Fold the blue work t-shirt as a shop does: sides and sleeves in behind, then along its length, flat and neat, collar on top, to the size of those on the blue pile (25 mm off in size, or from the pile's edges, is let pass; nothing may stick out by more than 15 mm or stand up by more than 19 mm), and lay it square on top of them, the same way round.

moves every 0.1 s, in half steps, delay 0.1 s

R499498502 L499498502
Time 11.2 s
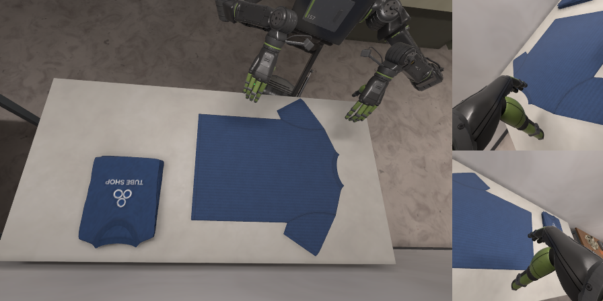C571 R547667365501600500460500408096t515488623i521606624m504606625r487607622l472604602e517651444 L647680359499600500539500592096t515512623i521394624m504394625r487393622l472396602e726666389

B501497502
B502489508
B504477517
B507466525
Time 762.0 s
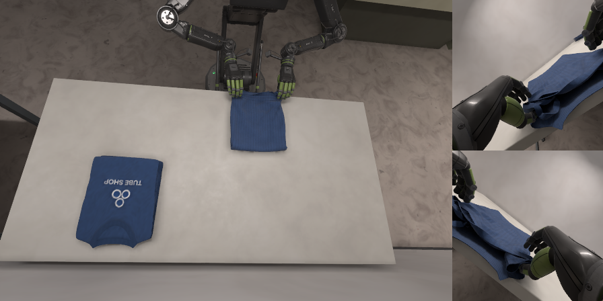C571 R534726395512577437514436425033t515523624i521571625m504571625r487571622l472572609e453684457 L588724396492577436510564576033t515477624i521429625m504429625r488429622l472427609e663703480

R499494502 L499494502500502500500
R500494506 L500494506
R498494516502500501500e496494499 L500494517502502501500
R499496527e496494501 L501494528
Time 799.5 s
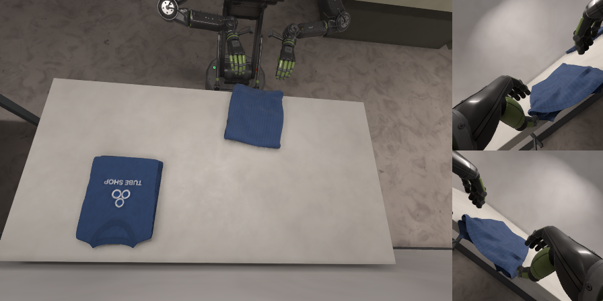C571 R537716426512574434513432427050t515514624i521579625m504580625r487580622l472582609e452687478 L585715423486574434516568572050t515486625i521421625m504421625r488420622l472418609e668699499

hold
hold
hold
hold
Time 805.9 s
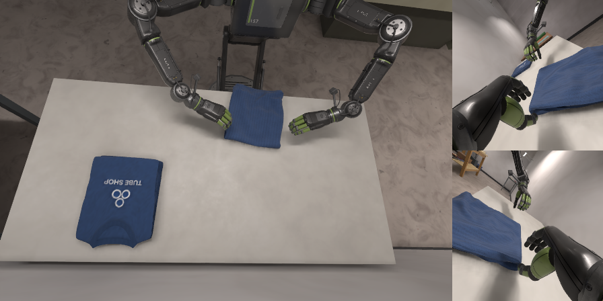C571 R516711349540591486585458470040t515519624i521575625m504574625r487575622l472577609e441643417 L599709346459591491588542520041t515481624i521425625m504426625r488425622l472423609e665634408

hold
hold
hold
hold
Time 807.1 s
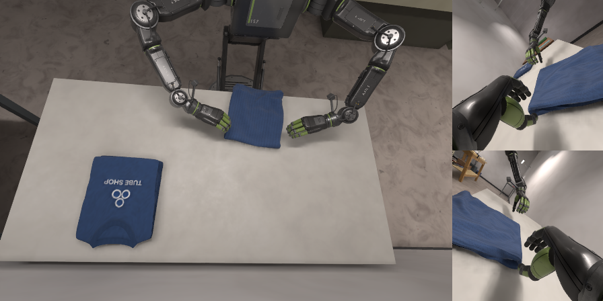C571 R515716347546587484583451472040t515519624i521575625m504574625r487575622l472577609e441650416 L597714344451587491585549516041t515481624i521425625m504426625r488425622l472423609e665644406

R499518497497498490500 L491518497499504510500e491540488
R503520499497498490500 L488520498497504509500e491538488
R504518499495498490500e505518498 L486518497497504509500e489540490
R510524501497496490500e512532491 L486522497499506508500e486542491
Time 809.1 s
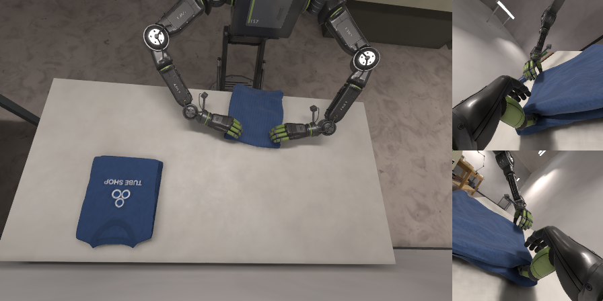C571 R530726345559579483576438479040t515519624i521575625m504574625r487575622l472577609e449665409 L579724342439579494579561508041t515481624i521425625m504426625r488425622l472423609e655661399

R501498503
hold
Rt500504500i500496500m500495500r500494500l500496500 L501498503t500495500i500505500m500505500r500505500l500505500
R497498503 L503500503
Rt500504500i500496500m500495500r500494500l500495500 Lt500495500i500505500m500505500r500505500l500505500
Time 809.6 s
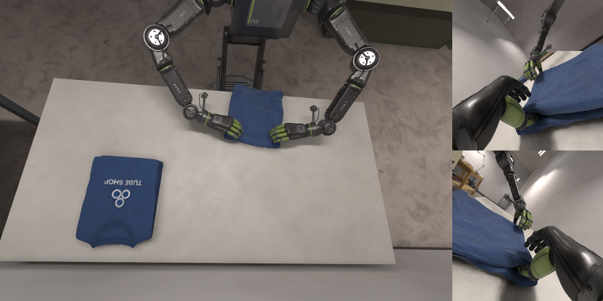C571 R530726345559579483576438479034t515522624i521572625m504571625r487571622l472574609e449665409 L580724342439579494579561508033t515478624i521429625m504430625r488429622l472427609e655661399

R497500503t500503500i500496500m500495500r500494500l500495500 L506500502t500496500i500505500m500505500r500505500l500505500
R497500503t500503500i500496500m500496500r500494500l500495500 L506500502t500496500i500505500m500505500r500505500l500505500
R495500502t500503500i500496500m500495500r500494500l500495500 L505500504t500496500i500505500m500505500r500505500l500505500
R497498503t500503500i500496500m500495500r500494500l500495500 L503498503t500495500i500505500m500505500r500505500l500505500
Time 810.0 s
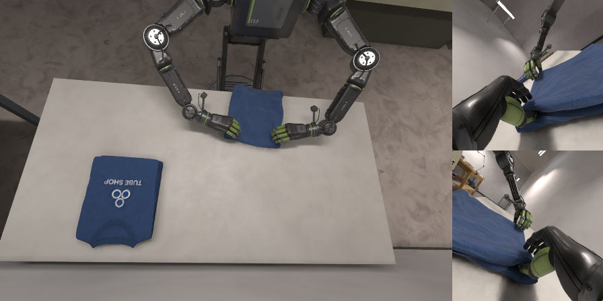C571 R529726345559579484576438479026t515525624i521567625m504565625r487563622l472568609e449665409 L581725342439579494579561508023t515473625i521435625m504436625r488435622l472433609e656661400

R497498503t500504500i500496500m500495500r500494500l500494500 L503498503t500495500i500505500m500505500r500505500l500505500
R497498503t500504500i500496500m500495500r500494500l500494500 L506500502t500495500i500505500m500505500r500505500l500506500
R495500502t500498500i500495500m500495500r500494500l501494500 L506500502t500495500i500506500m500505500r500505500l500506500
R495500502i500495500m500495500r500494500l501494500 L506498502t500495500i500506500m500505500r500505500l500506500
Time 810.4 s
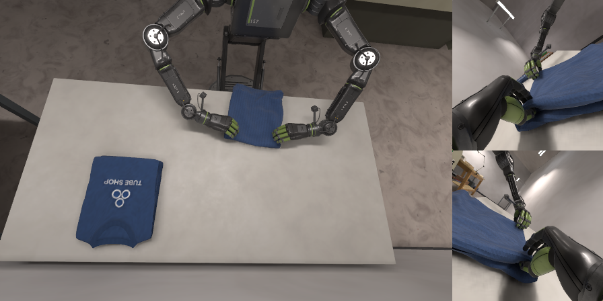C571 R529727346559579483576438479017t515528624i521562625m504559625r487556622l472561609e448665410 L581725342439579494579561508011t516468625i521441626m504442626r488441622l472440609e656662400

R495498502i500495500m500495500r500494500l500494500 L506498502t499495500i500506500m500506500r500505500l501506500
R496498505i500495500m500495500r500494499l500494500 L506498502t500494500i500506500m500506500r500505500l501506500
R496498505i500495500m500495500r500495499l500494500 L505498504t500494499i500507499m500506499r500505500l500506500
Ri500495500m500495500l500494500 Lt500492499i500508498m500507499r500506500l500506500
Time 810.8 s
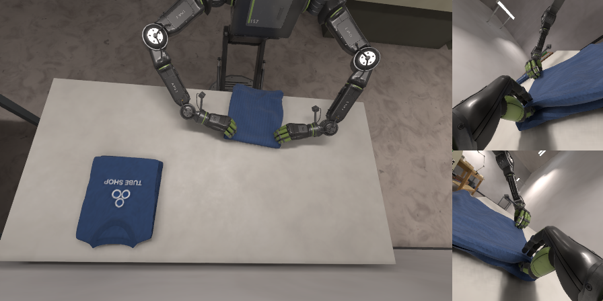C571 R527727346559579483576438479014t515525624i521555626m504553625r487549621l472553610e448665410 L582725342439579494579561508003t515465625i521447626m504447626r488447622l472447610e657662400

R499498502i500495500m500495500 L502498501t500495499i500505499m500503499r500506500
Ri500495499m500495499 L502498501t501489497i499506498m500504498
Ri500494499m500497500 Lt501483495i499509497m500506497
Rt500507499i500498499m501499499 Lt501481494i499510496
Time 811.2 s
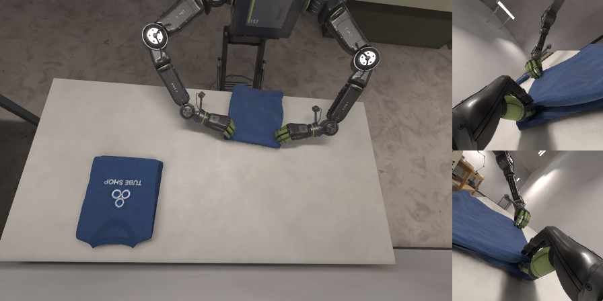C571 R527727346559579483576438479007t515525624i521548625m504547625r487547621l472549610e448665411 L583725342439579494579561508002t515465626i522449626m503448627r488453622l472451610e657662400

Rt500512498i500497499m501498499
Rt501515497i500496498m501497498
hold
Rt501510498
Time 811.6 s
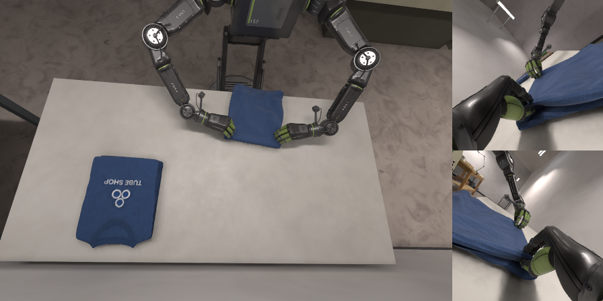C571 R527727346559579483576438479001t516533624i522549625m505548625r487547621l472549610e448665410 L583725342439579494579561508001t515464626i522448626m503447627r488453622l472451610e657662400

hold
Ri499494498m500496498
Rt500510497
R499496497m500495498 L500496500
R498492493 L501494498
R499492491 L500492494
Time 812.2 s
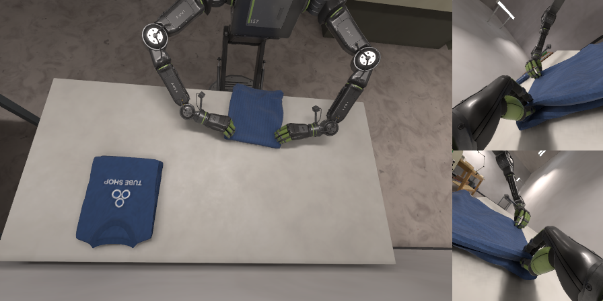C571 R527726345559579483576438479000t515533624i521549625m504548625r487547621l472549610e448665410 L583725342439579494579561508001t515464626i522448626m503447627r488453622l472451610e656662400

R497492490t501511497 L500492494
R496492488 L500492494
R498494487i499493497 L500492494
R498496487 L501494492
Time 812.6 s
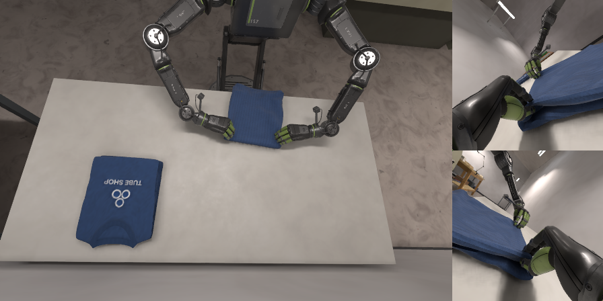C571 R527725342559579483576438479000t516533624i521549625m504547626r487547621l472549610e450665409 L583724340439579494579561508001t515464626i522448626m503447627r488453622l472451610e655661399

R498496487 L501498492
R499496485 L500498494
R498498487 L503498492
R498498487 L503498492
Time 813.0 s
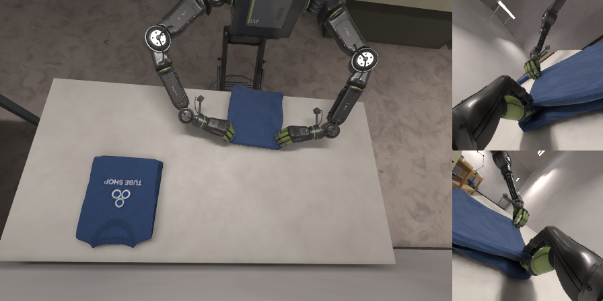C571 R526725339559579484576438479000t516533624i521548625m504547626r487547621l472549610e452665407 L583723338439579494579561508001t515464626i522448626m503447627r488453622l472451610e653662398

R500498489 L500498494
R499498491 L499496496
R498498493 L501496498
hold
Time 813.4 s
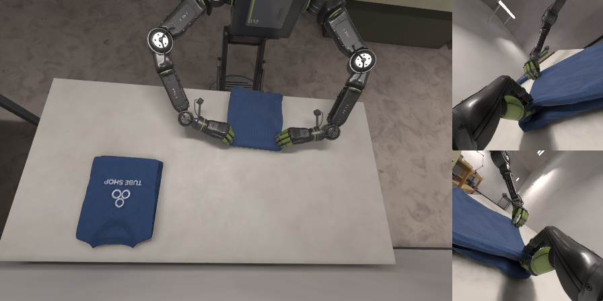C571 R526725336559579483576438479000t516533624i521548625m504547626r487547621l472549610e453666405 L583723336439579494579561508001t515464626i522448626m503447627r488453622l472451610e652662398

L500498500
hold
L501498503
hold
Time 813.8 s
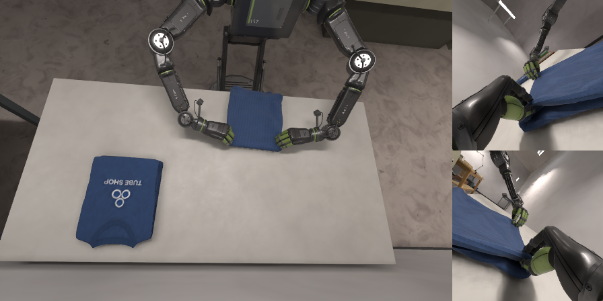C571 R526725336559579483576438479000t516533624i521548625m504547626r487547621l472549610e454666405 L583723336439579494579561508001t515464626i522448626m503447627r488453622l472451610e652663398

hold
R500498500
R501498496 L500498500
R500500494 L501500496
R500500494 L499500496
R500500494 L499500496
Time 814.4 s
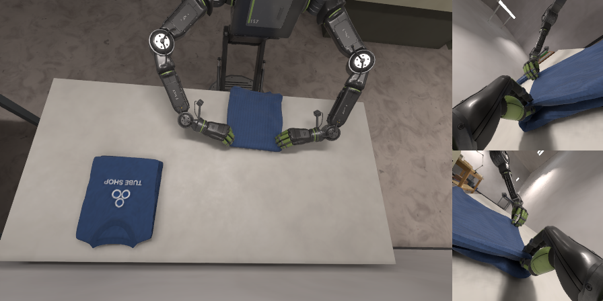C571 R526725335559579483576438479000t516533624i521548625m504547626r487547621l472549610e455666404 L583724335439579494579561508001t515464626i522448626m503447627r488453622l472451610e651663397

R500500494 L501500496
R500500494 L501500496
R499500491 L501500496
R498500493 L501500498
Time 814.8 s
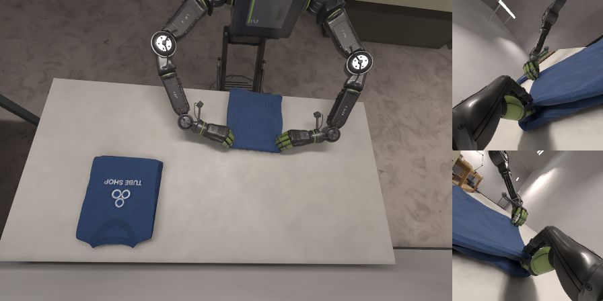C571 R526726333559579484576438479000t516533624i521548625m504547626r487547621l472549610e457667403 L583724334439579494579561508001t515464626i522448626m503447627r488453622l472451610e649664396

R499500496 L501500498
R501500498 L501500498
L500498500
hold
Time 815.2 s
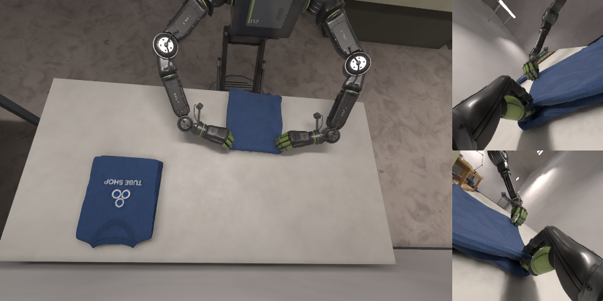C571 R526727331559579484576438479000t516533624i521548625m504547626r487547621l472549610e458668403 L583725333439579494579561508001t515464626i522448626m503447627r488453622l472451610e648665396

hold
R504496501
R504496499t500508498i499497499m500499499r500503501l500503500
R506494500t500501499i500507501m500509500r500511501l499511501
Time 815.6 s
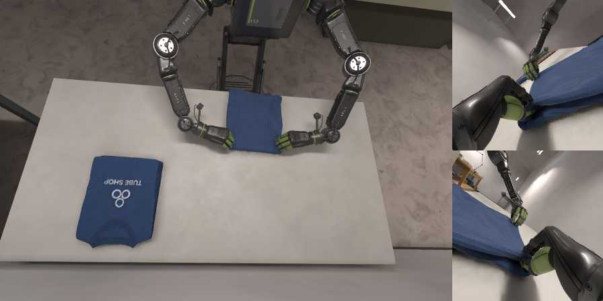C571 R526726331559579483576438479000t516533624i521549625m504548626r487548621l472550610e458667402 L583725333439579494579561508001t515464626i522448626m503447627r488453622l472451610e648665396

R506494500t499495500i500515501m500515501r500515501l499518501
Rt499493501i500517500m500517500r500517501l500517500
R504498501i500513500r500510499l501509499
Rm500506499r500506499l501504499
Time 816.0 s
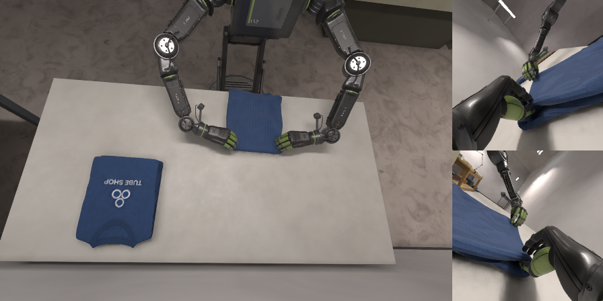C571 R527726331559579483576438479023t515527624i521566626m504565626r487566622l472568610e458667402 L583725333439579494579561508001t515464626i522448626m503447627r488453622l472451610e649665396

Ri500502500
R496498505
R495498509
R493498514
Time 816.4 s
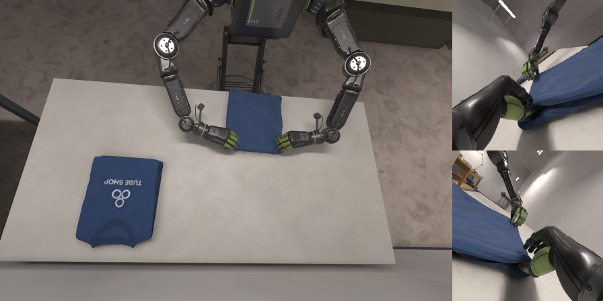C571 R527726331559579483576438479026t515526625i521568626m504567625r487568621l472570609e458667402 L583725333439579494579561508001t515464626i522448626m503447627r488453622l472451610e649665396

R493500521
R496498530
R499498540
R505496546e474488519
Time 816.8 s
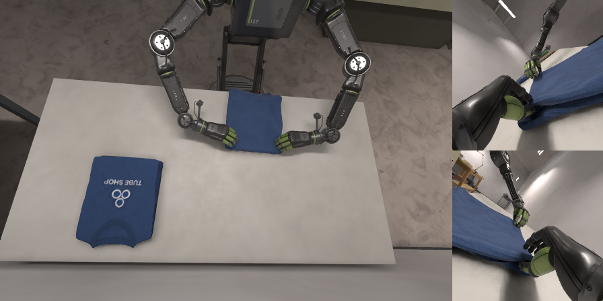C571 R526726339559579483576438479026t515526625i521568626m504567625r487568621l472570609e453666406 L583725333439579494579561508001t515464626i522448626m503447627r488453622l472451610e649665396

R507496551
R507496551
R506498549
R507496547
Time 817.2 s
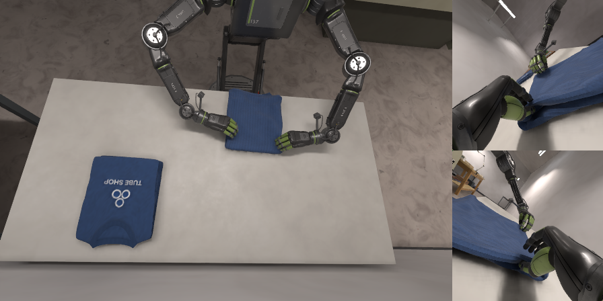C571 R527726348559579483576438479026t515526625i521568626m504567625r487568621l472570609e446664412 L583725333439579494579561508001t515464626i522448626m503447627r488453622l472451610e649665396

R509496546
R509496541
R507496534
R506496525
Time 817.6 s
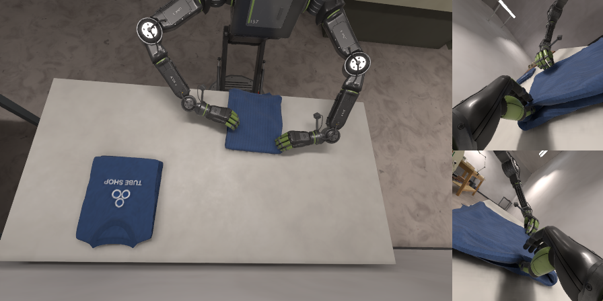C571 R529726357559579483576439479026t515526625i521568626m504567625r487568621l472570609e442664417 L583725333439579494579561508001t515464626i522448626m503447627r488453622l472451610e648665396

R507496517
R509496512
R510498508 L501498503
R509498505
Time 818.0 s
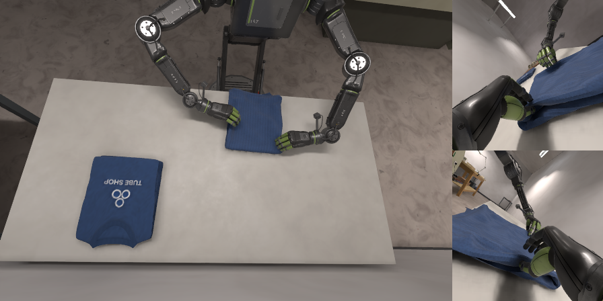C571 R530726359559579483576439479026t515526625i521568626m504567625r487568621l472570609e441664417 L583725333439579494579561508001t515464626i522448626m503447627r488453622l472451610e648665396

R508496503
R506496502
hold
hold
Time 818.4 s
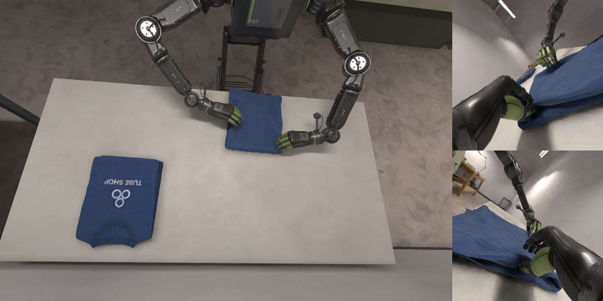C571 R531725359559579483576438479026t515526625i521568626m504567625r487568621l472570609e442664417 L583725333439579494579561508001t515464626i522448626m503447627r488453622l472451610e649665396

hold
R499500502501500503500t500507500i500494500m500495500r500495500l500495500
R497502501501500504500
R497500501500500506500t501507500i500494500m500495500r500495500l500494500
R497500503502500507500t501506500i500494500m500495500r500495500l501494500
R499500504502500507500t500506500i500494500m500495500r500495500l501494500
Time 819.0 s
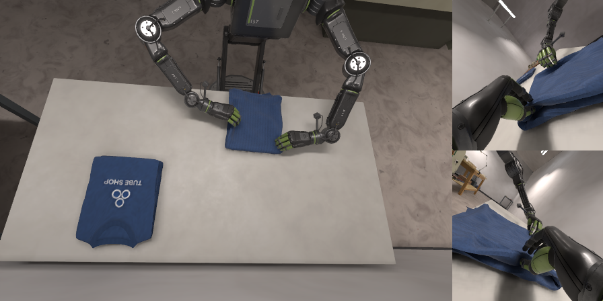C571 R531726359556581484578441478013t515533625i521561626m504562625r487563622l472564609e442663417 L583725333439579494579561508001t515464626i522448626m503447627r488453622l472451610e649665396

R499500504502500507500t500506499i500494499m500495500r500495500l500494500
R497500503t500506499i500494499m500495500r500495500l500494500
R497502503501500504500t500506500i500494500m500495500r500495500l500494500
R497500501501500504500m500495500r500495500l500494500
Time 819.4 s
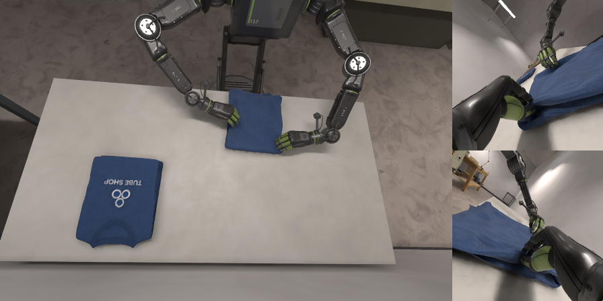C571 R530727360553583485580445478002t515538625i521555626m504556626r487556622l472556610e442661416 L583725333439579494579561508001t515464626i522448626m503447627r488453622l472451610e649665396

R499498502501500504500t500508499i500493498m500494499r500495500l500494500
Rt500504498i500492497m500494499r500494500
Ri499496499m500493499r501494500
Rt500509497i499496499m500498499
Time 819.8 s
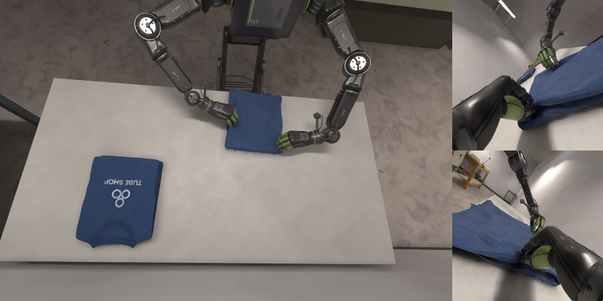C571 R529727360551585486582447477001t515537626i522552626m504552626r487550622l472549610e442660416 L583725333439579494579561508001t515464626i522448626m503447627r488453622l472451610e649665396

Rt501515496i499494498m501498498
Rt501519495i499492497m501498498
Ri499491497
Rt501518494
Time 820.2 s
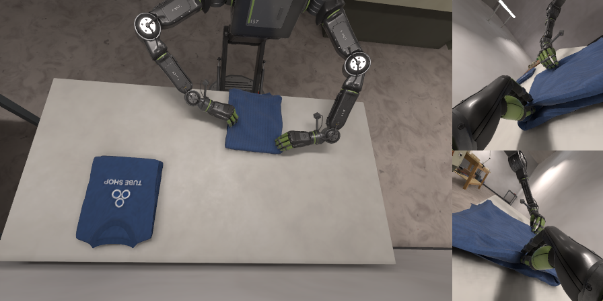C571 R529727360551585485582447477000t515538626i522553627m504553626r488547622l472549610e442660416 L583725333439579494579561508001t515464626i522448626m503447627r488453622l472451610e649665396

hold
Rt501518494m500495497
R498496499
R496492499
R495490496
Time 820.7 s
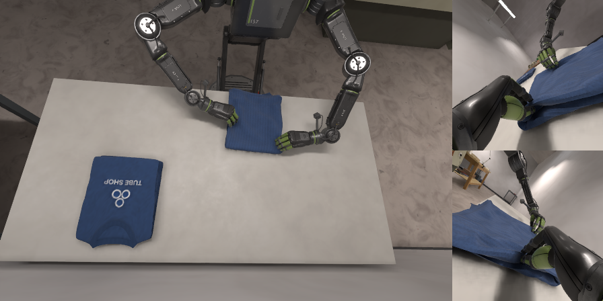C571 R529727359551585485582447477000t515538626i522553626m504553626r488547622l472549610e442659416 L583725333439579494579561508001t515464626i522448626m503447627r488453622l472451610e649665396

R494490494
R494492494
R494496492
R494498492
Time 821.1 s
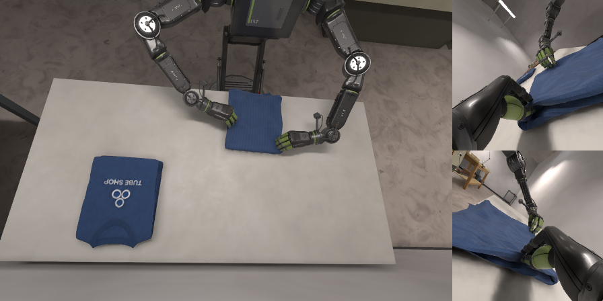C571 R528725358551585485582447477000t515538626i522553626m504553626r488547622l472549610e442658416 L583725333439579494579561508001t515464626i522448626m503447627r488453622l472451610e649665396

R494498492
R496498492
R498500495
R499500497
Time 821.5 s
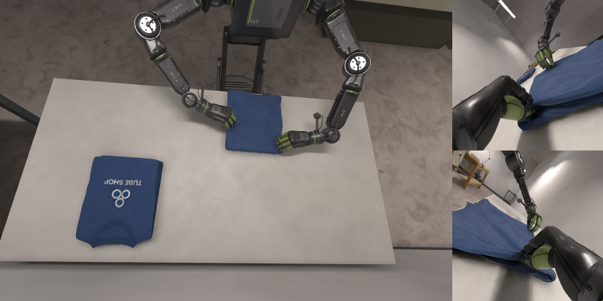C571 R526725356551585486582447477000t515538626i522553626m504553626r488547622l472549610e443658415 L583725333439579494579561508001t515464626i522448626m503447627r488453622l472451610e649665396

hold
hold
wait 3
R504498501t501512497i499496499m500501500r499505501l498505501 L499498502t501488497i499505499m501501499r499495501l498495501
R504498499t499487502i500518503m500522504r497526505l494521503 L497498501t500512502i500482503m500479503r497474505l494478503
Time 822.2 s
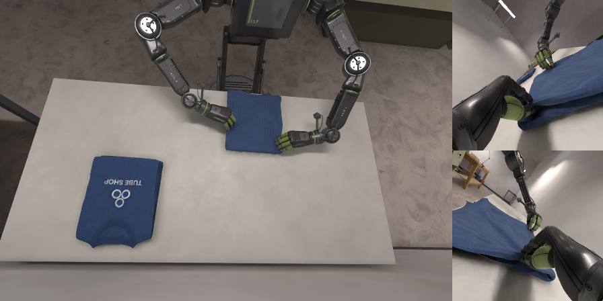C571 R526726355551585485582447477000t515538626i522553626m504553626r488548622l472550610e443659415 L583725333439579494579561508002t515464626i522448626m503447627r487452622l472450610e649665396

R504498499t500459500i500542501m500539503r498548503l496543498 Lt500539500i501456501m501456501r498454503l498458498
R504498501t500452497i499546498m501546498r500546499l502545493 L497496503t500547497i500453498m501453498r500453499l502458494
R504498501t501463495r502528496l505529492 L497496503t500535495i498470496r502471496l504469491
R504498501i500517496m500516497r502512497l503513494 L499500502t500523494i498485496m500486496r503487497l503486494
